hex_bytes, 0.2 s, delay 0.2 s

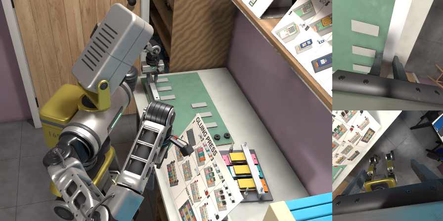R 16 792 646, 0 100 0, -31 0 -95, 110. L -16 1117 1489, 0 100 1, -97 0 -24, 25. Base. Camera 1211, 3 66 75, 100 -5 0

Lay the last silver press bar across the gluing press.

800800800800800800000A6365F7BC7EC81282FD99800800800
